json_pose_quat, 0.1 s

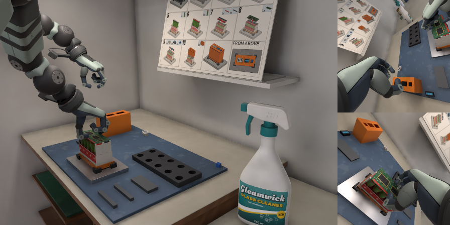R 447 52 95, 1 1 -100, 100 5 1, 16, tips 13 20 89, 14 60 90, 6 36 62, -8 34 55. L 542 265 187, 1 0 -100, -70 71 -1, 10, tips 15 -23 91, 14 -55 92, 5 -36 63, -8 -34 55. Base. Camera 192 -672 378, 55 79 -28, 81 -58 -2
{"right": {"position": [0.447, 0.052, 0.095], "rotation": [0.002, 0.689, 0.724, 0.008], "gripper": 0.016, "thumb": [0.013, 0.020, 0.089], "index": [0.014, 0.060, 0.090], "middle": [0.006, 0.036, 0.062], "ring": [-0.008, 0.034, 0.055]}, "left": {"position": [0.542, 0.265, 0.187], "rotation": [0.004, -0.381, 0.925, -0.003], "gripper": 0.010, "thumb": [0.015, -0.023, 0.091], "index": [0.014, -0.055, 0.092], "middle": [0.005, -0.036, 0.063], "ring": [-0.008, -0.034, 0.055]}, "base": [0.000, 0.000, 0.000]}

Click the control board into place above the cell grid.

{"right": {"position": [0.447, 0.052, 0.077], "rotation": [-0.001, 0.687, 0.727, 0.001], "gripper": 0.003, "thumb": [0.015, 0.031, 0.087], "index": [0.016, 0.049, 0.087], "middle": [0.006, 0.036, 0.059], "ring": [-0.008, 0.034, 0.053]}, "left": {"position": [0.544, 0.265, 0.185], "rotation": [0.002, -0.380, 0.925, -0.003], "index": [0.015, -0.055, 0.092]}}
